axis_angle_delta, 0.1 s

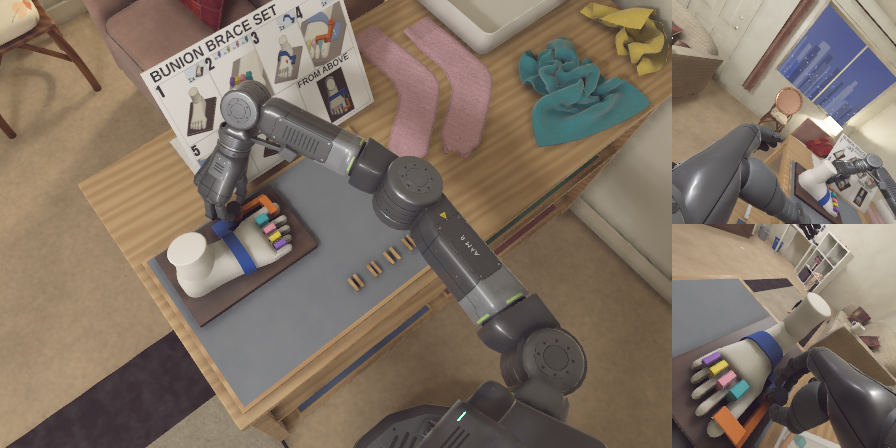R 673 -260 77, 0 0 -100, 12 99 0, 22, tips 15 26 125, 24 63 126, 7 64 126, -10 40 66, -21 39 59. L 526 227 238, 11 -97 -21, -99 -12 2, 96, tips 15 12 123, 21 -106 124, 4 -106 125, -13 -107 122, -28 -104 102. Base. Camera 277 48 1019, 20 -36 -91, -87 -49 0

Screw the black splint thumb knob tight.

right position: 0.0 0.0 0.0; rotation: -0.19 0.02 -0.98 0.7; gripper: 0.5; thumb: 0.2 2.1 -0.7; index: -0.2 -0.9 -0.3; middle: -0.1 -0.9 -0.4; ring: 0.0 0.0 -0.3; little: 0.0 0.0 -0.3
left position: 0.0 0.0 0.0
base: 0.0 0.0 0.0
